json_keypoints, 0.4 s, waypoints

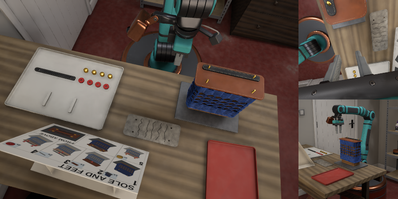R 424 1 292, 0 1 -100, 99 -17 -1, 34. Base. Camera 823 -96 826, -41 2 -91, -6 100 5
{"arm": {"points": [424.3, -0.6, 411.6, 397.3, 5.6, 291.7, 450.4, -3.4, 291.4]}, "base": [0.0, 0.0, 0.000]}

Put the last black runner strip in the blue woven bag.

{"arm": {"points": [405.4, -162.7, 395.1, 379.0, -158.4, 275.1, 431.9, -167.8, 275.2]}}
